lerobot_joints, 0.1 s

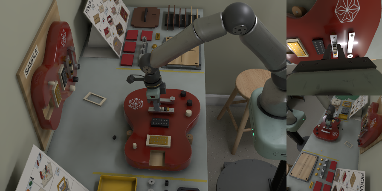R joints -23 35 -23 103 17 53 -8, 524 47 98, -14 0 -99, -1 -100 0, 19. Torso joints 506. Base. Camera 461 1102 1207, 8 -70 -70, -100 -9 -2
{"j1.pos": -23.0, "j2.pos": 35.3, "j3.pos": -23.4, "j4.pos": 103.0, "j5.pos": 17.1, "j6.pos": 53.3, "j7.pos": -8.3, "grip.pos": 17, "t1.pos": 505.8, "forward.pos": 0.0, "left.pos": 0.0, "turn_left.pos": 0.0}

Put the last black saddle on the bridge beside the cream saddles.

{"j1.pos": -23.9, "j2.pos": 35.9, "j3.pos": -24.1, "j4.pos": 98.7, "j5.pos": 17.9, "j6.pos": 56.1, "j7.pos": -3.5, "grip.pos": 17, "t1.pos": 505.8, "forward.pos": 0.0, "left.pos": -0.2, "turn_left.pos": 0.0}
